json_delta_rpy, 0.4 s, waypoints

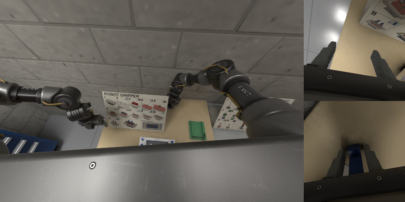R 514 -185 22, -10 7 -99, -57 -82 0, 40. L 336 317 151, 0 0 -100, 0 -100 0, 76. Base. Camera 117 -4 793, 51 -3 -86, -6 -100 0

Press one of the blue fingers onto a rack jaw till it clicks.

{"right": {"position": {"x": -0.9, "y": 0.1, "z": -0.2}, "grip": 0.00}, "left": {"position": {"x": -0.1, "y": 0.0, "z": 0.0}}}
